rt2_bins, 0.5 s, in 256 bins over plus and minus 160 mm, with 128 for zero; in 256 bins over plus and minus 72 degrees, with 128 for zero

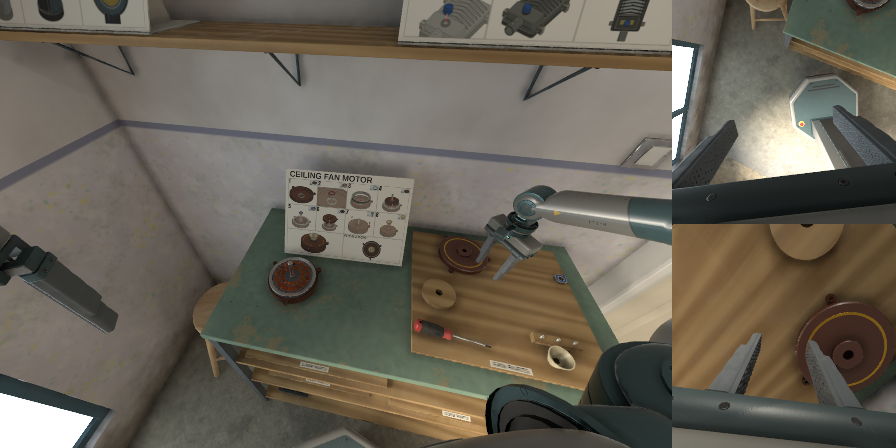R 439 -617 942, 0 1 -100, 100 7 0, 60. L 356 282 1277, 0 0 -100, 0 -100 0, 128. Base. Camera 132 -25 1592, 68 -21 -70, -29 -96 0

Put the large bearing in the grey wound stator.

0 100 36 123 128 129 126 135 128 128 128 128 128 128 0 128 128 128
